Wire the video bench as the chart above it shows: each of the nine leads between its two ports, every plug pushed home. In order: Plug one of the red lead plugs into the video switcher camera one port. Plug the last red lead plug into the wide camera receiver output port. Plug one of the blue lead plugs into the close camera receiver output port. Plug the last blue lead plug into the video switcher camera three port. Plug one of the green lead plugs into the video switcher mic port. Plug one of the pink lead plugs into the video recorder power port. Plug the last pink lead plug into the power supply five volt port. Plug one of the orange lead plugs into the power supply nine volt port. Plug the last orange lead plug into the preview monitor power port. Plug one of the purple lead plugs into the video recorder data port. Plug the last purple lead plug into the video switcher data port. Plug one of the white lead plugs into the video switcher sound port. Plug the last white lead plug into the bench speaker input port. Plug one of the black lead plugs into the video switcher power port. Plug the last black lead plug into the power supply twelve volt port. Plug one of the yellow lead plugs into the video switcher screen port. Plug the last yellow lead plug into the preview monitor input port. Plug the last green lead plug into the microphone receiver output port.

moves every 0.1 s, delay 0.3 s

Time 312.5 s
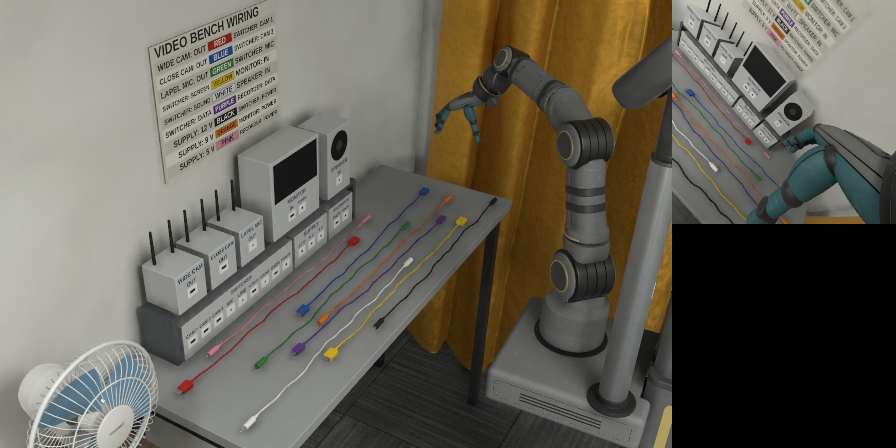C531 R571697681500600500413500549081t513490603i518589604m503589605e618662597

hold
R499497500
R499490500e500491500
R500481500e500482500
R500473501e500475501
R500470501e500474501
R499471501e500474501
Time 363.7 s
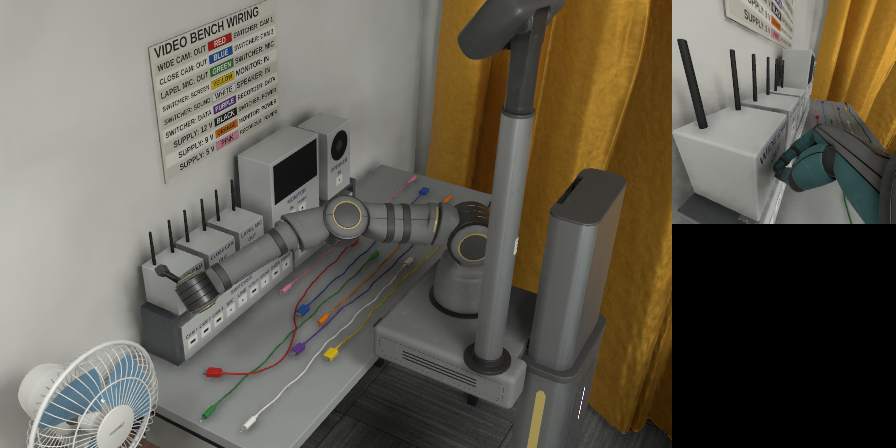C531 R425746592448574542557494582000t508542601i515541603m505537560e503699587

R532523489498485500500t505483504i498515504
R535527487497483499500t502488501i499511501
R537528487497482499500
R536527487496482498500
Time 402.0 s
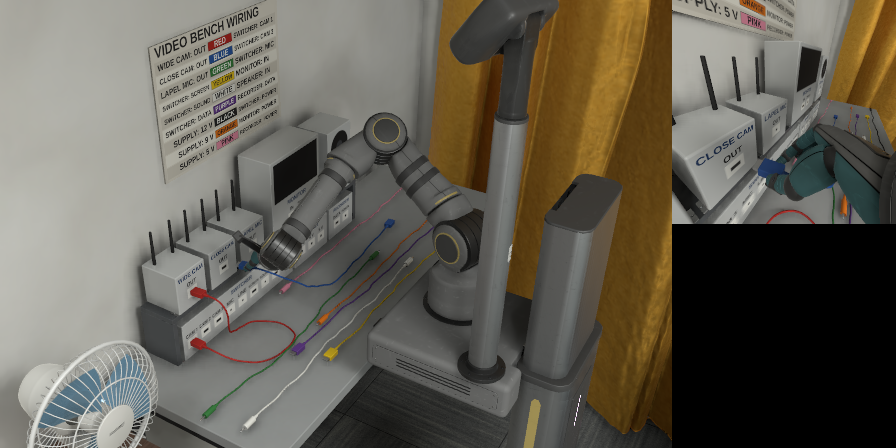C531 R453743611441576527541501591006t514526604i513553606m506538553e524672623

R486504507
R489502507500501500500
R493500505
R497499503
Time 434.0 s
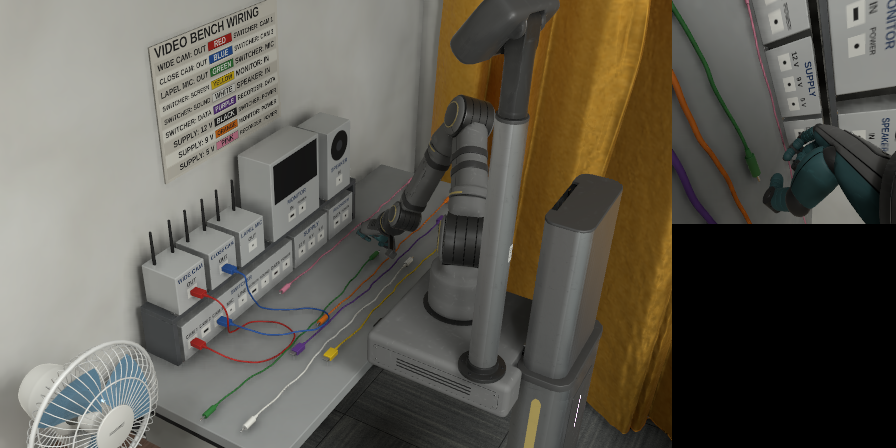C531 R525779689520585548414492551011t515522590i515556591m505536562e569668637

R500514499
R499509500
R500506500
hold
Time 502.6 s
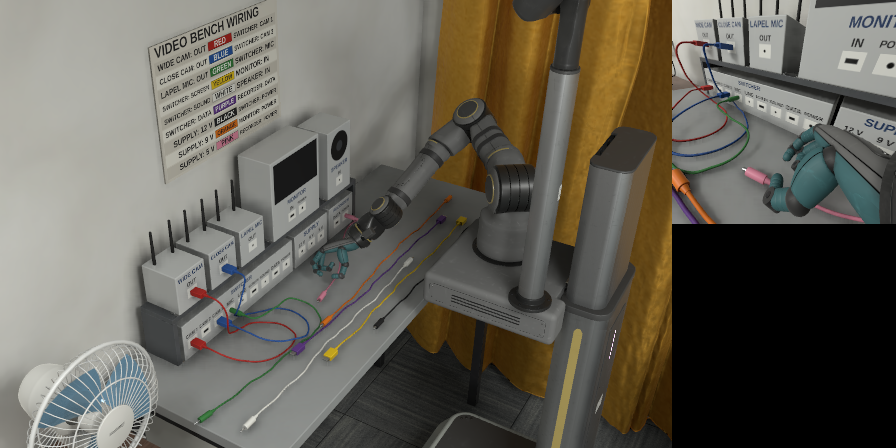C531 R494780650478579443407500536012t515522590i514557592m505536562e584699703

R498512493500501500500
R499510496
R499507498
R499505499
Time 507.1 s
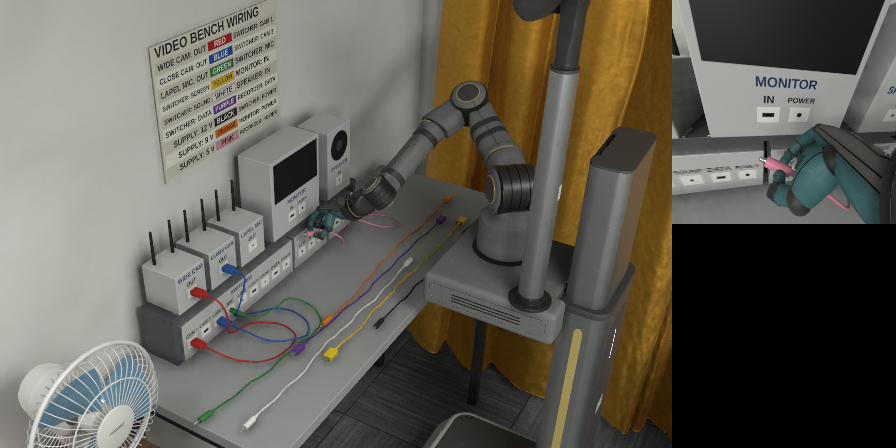C531 R485760670444579474458500591003t514527590i515547592m506538553e580685698

R508501514500523500500t502512494i502489493
R508502514500522500500t502512494e486507497
R510505514500522500500e486511498
R513509515501523500500e486514499
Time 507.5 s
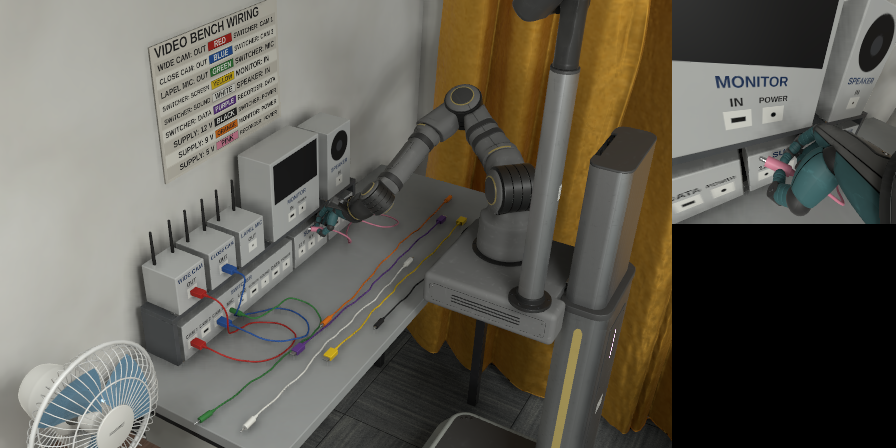C531 R488760675439579490485500599002t514528590i516547592m506538553e576687698

R517515515500523500500t501508496i501492496m500500499
R521520516500523500500t501505498i501495498
R524524516500523499500
R524526517500522499500
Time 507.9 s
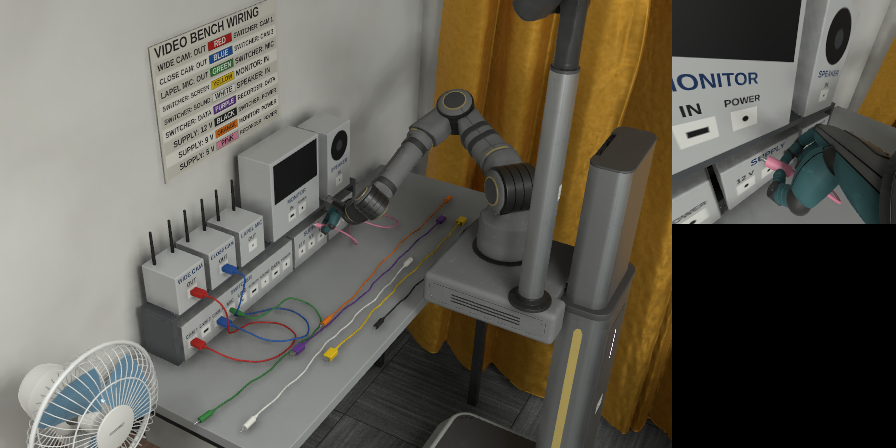C531 R492762681439579507512500599002t515528590i515547591m506538553e571690697

R519527517500519500500
R512527516500516500500
R502524515501511500500
R494521514500507500500e492518498
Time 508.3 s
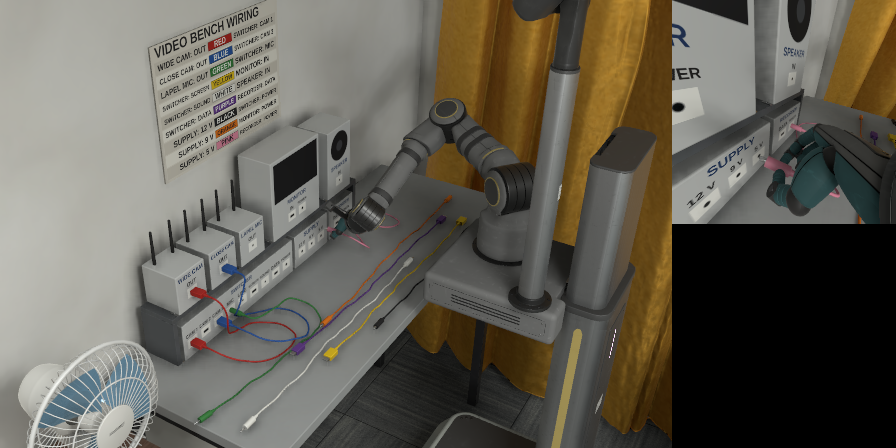C531 R500770687443579523539500592003t515527590i515547592m506538552e568696697

R489516512e492515497
R488512510500501500500e496511499
R491507506e497506499
R494503504e498502499
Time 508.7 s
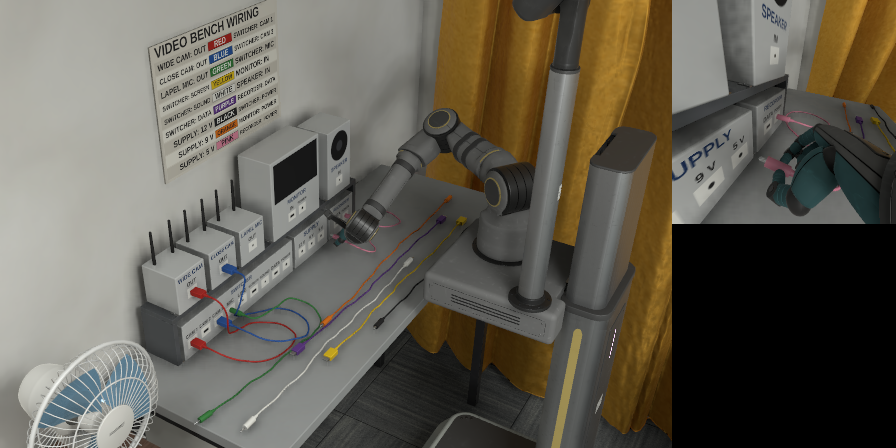C531 R502779693447579532553500585003t515527590i516547592m506538552e565703697

hold
hold
hold
hold
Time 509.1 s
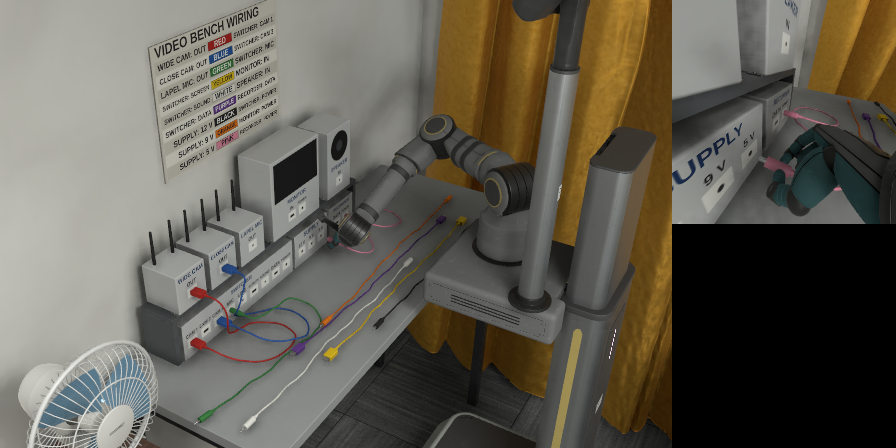C531 R498782695448579533553500585003t515527590i516547592m506538552e564706696

R498499501498501497500
R497497502496502494500
R495497502495503493500
R495497502495502494500
R495498503497502496500
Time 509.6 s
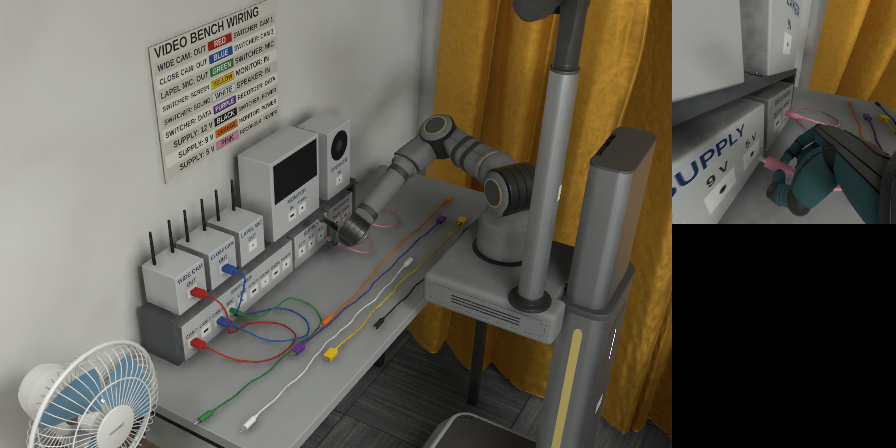C531 R498782696448579533554500584003t515527590i516547592m506538552e563706696

R495499504
R496499503
R497500503
hold
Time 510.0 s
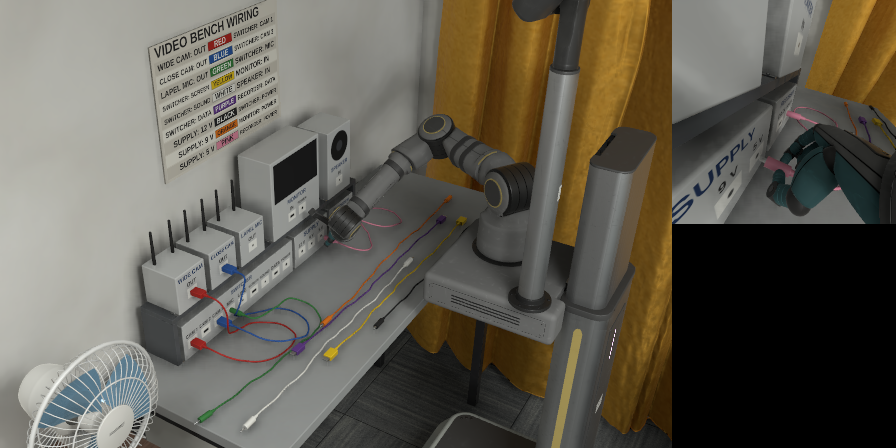C531 R496781696456585530556500583003t515527590i516547592m506538552e562705696

R498500501t501507497i501493496
Rt501508496i501492495
Rt502509496i502491495
R499499501t502511495i502490494
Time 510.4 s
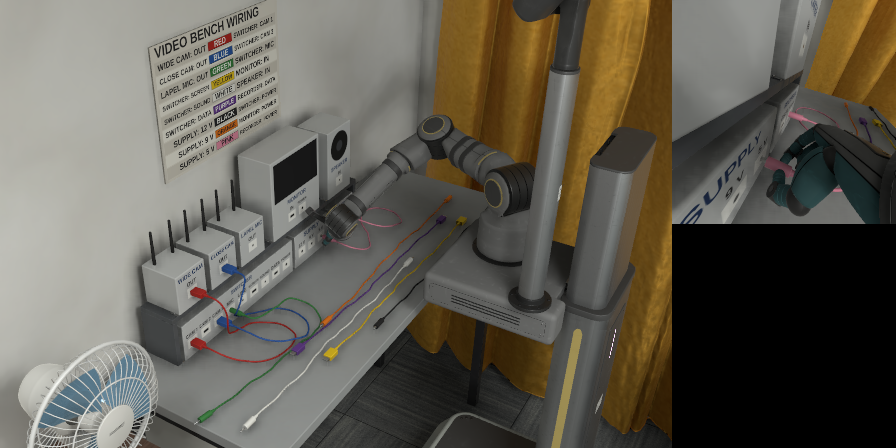C531 R495781697456585530557500582003t515527590i515547592m506538552e562705695

Rt502513494i503488492
R498499501500499500500t502514493i502486491
R497499501501499501500
R497499502501498501500
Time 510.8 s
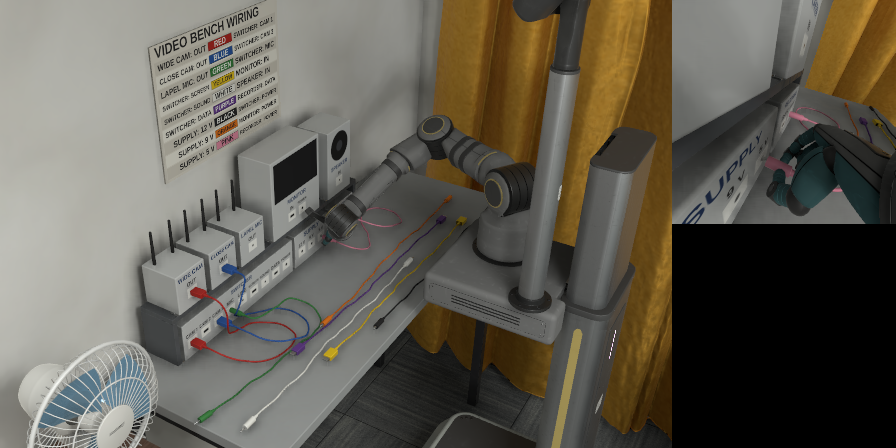C531 R495781697456585530557500582002t515528590i517547592m506538552e562705695

R495499502501498502500t502514493
R494499502501498502500
R493500502501498502500
R492500503501498501500
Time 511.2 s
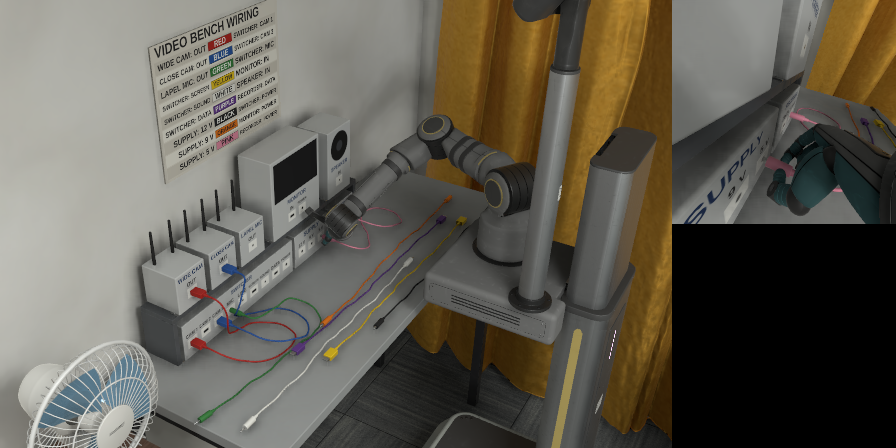C531 R495781697455584530556500583002t515528590i515547591m506538552e562705695

R492500504
R492499504
R493499503
hold
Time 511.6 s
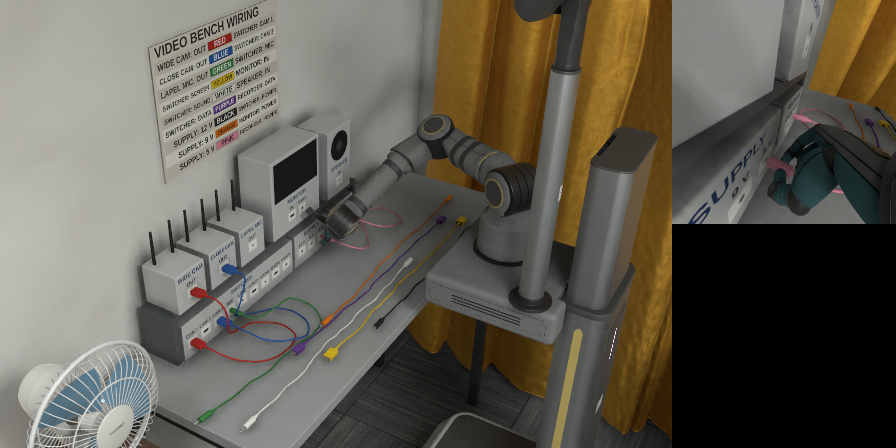C531 R494781698453583530554500584001t514529589i515547591m506538552e562705695

hold
hold
R495500501t504512495i503487492
R496500501t503508497i502490495
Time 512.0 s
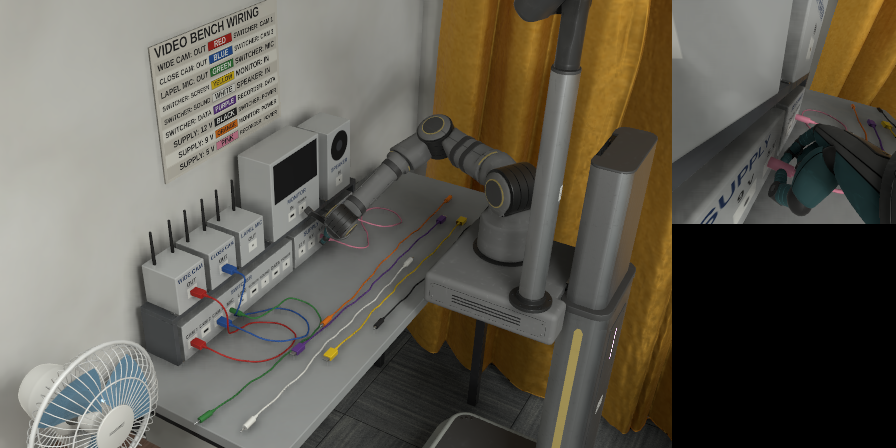C531 R493781698453583530554500584001t513529589i515548592m506538552e561705695

R497500500t501503499i501496498
R498500499t500499500i500499500
R500500499t500498500i500501500
R501500498t500499500i500499500
R503498498t500499500i500499499
R504495497t500496500i500502499
R507489495t500494501i499507499m500499504
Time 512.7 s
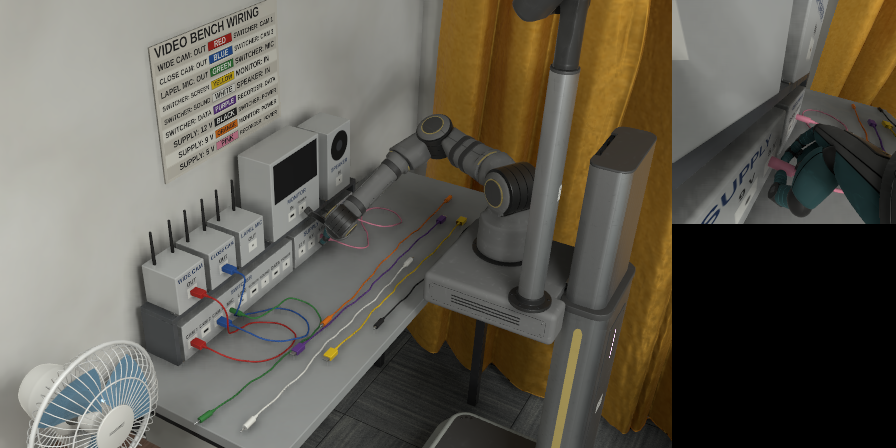C531 R493781698453583530553500585004t513528589i515550592m506538552e561705695

R510483494i499507499m500498506e508492504
R513476494500501500500t501498501m500499507e511489505
R516472494500503500500i500501500m500500505
R520466496501507500500i500499500m500500504
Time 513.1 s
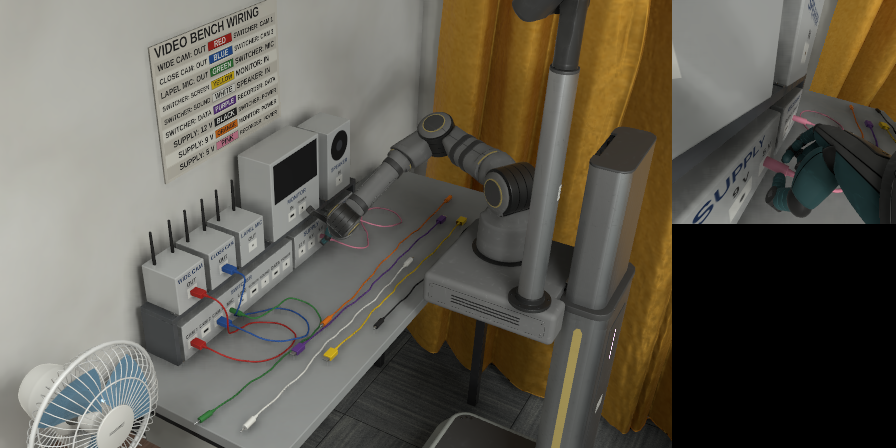C531 R494779697453583530553500585010t513523590i514555592m506537554e562704695

R523463499501511500500e510468498
R526459504501516500500e508455491
R528456507501520500500e508446484
R530456510501522500500e510446480
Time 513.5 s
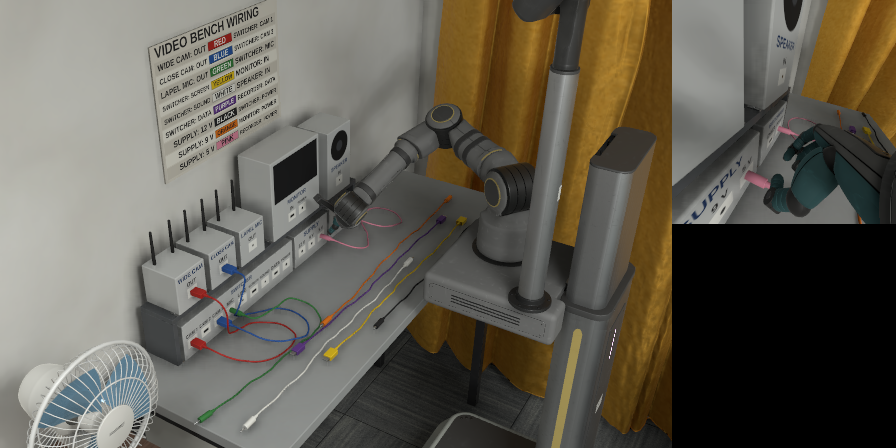C531 R500768695454583532557500582012t514522590i514557591m506536561e566699697

R532460513502523500500e513452479
R534469520502524500500e515463484
R536481527501524500500e517477492
R538494535501524500500e519490502
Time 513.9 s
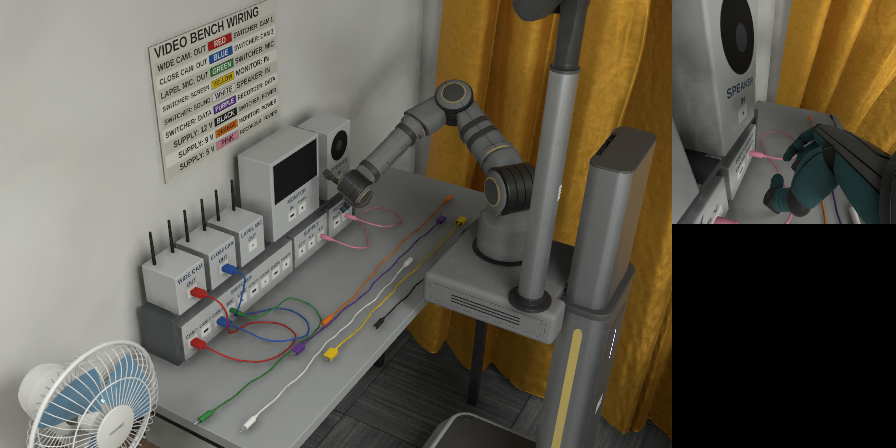C531 R511753697462582543574499567012t514522590i514556591m506536562e570682693

R540505542500524500500e519500508
R541512546501524500500e519506511
R542515547501523500500e518509512
R542516547501523500500e517510512
